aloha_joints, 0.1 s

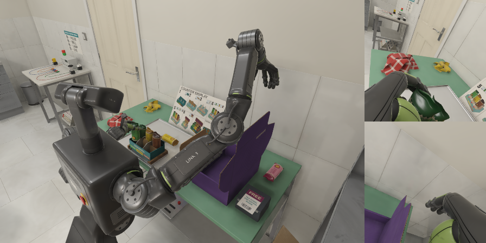R joints 121 22 -67 43 -116 102 -155, 601 -259 1381, 0 0 -100, 98 -19 0, 96, tips 15 -12 123, 21 106 124, 4 106 125, -13 107 122, -28 104 102. L joints -14 29 9 140 -15 -77 115, 424 389 997, 86 -8 -51, -10 -99 -2, 40, tips 15 -18 124, 23 -71 125, 6 -75 125, -10 -44 57, -22 -42 51. Torso joints 452. Base. Camera -162 -596 1732, 60 60 -54, 70 -72 -2
[-0.241, 0.502, 0.153, 2.436, -0.254, -1.341, 2.005, 0.42, 0.015, -0.018, 0.124, 0.023, -0.071, 0.125, 0.006, -0.075, 0.125, -0.010, -0.044, 0.057, -0.022, -0.042, 0.051, 2.113, 0.389, -1.162, 0.743, -2.022, 1.781, -2.705, 1.00, 0.015, -0.012, 0.123, 0.021, 0.106, 0.124, 0.004, 0.106, 0.125, -0.013, 0.107, 0.122, -0.028, 0.104, 0.102, 0.452, 0.000, 0.000, 0.000]

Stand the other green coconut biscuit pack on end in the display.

[-0.326, 0.554, 0.225, 2.428, -0.130, -1.212, 1.988, 0.26, 0.013, -0.047, 0.116, 0.022, -0.062, 0.123, 0.006, -0.062, 0.121, -0.010, -0.043, 0.056, -0.021, -0.042, 0.051, 2.112, 0.389, -1.162, 0.741, -2.022, 1.780, -2.706, 1.00, 0.015, -0.012, 0.123, 0.021, 0.106, 0.124, 0.004, 0.106, 0.125, -0.013, 0.107, 0.122, -0.028, 0.104, 0.102, 0.452, 0.000, 0.000, 0.000]
